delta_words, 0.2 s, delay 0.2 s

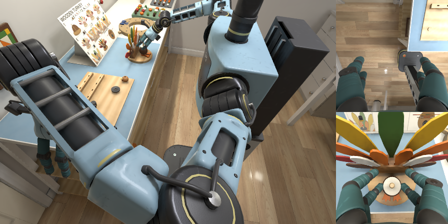R -116 595 1073, -61 78 10, 15 -1 99, 54, tips 19 -35 131, 19 35 131, -19 26 132, -19 -26 132. L -196 395 223, 0 100 0, 15 0 99, 112, tips 19 66 131, 19 -66 131, -19 -66 131, -19 66 131. Base. Camera 1468, 6 75 65, 100 -8 0

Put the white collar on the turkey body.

R right 7 up 20 near 2 tipaway 0 open 2t500500500m500503500r500497500 L right 0 B500500500
